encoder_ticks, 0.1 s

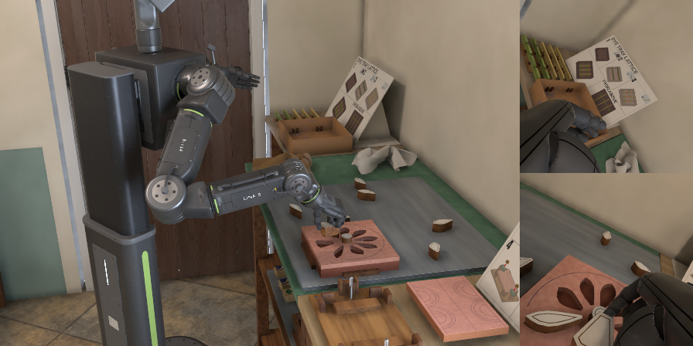R joints -51 11 63 127 63 -62 7, 184 -497 100, 19 23 -95, 77 -64 0, 24, tips 13 15 105, 13 65 105, 5 38 53, -8 35 47, -18 35 43. L joints 25 39 -19 125 -137 55 -69, 539 110 323, 34 -93 -15, -87 -37 33, 81, tips 13 10 103, 18 -89 104, 3 -89 105, -11 -90 102, -24 -88 86. Torso joints 787. Base. Camera -930 -1348 811, 66 65 -38, 69 -72 -3
1468,2172,2769,3496,2760,1342,2129,24,13,15,105,13,65,105,5,38,53,-8,35,47,-18,35,43,2329,2486,1829,3474,486,2673,1267,81,13,10,103,18,-89,104,3,-89,105,-11,-90,102,-24,-88,86,787,0,0,2048

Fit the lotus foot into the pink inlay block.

1464,2151,2753,3478,2783,1360,2065,8,14,27,103,14,55,104,5,38,53,-9,36,47,-18,35,43,2329,2486,1829,3474,485,2674,1267,81,13,10,103,18,-89,104,3,-89,105,-11,-90,102,-24,-88,86,787,0,0,2048
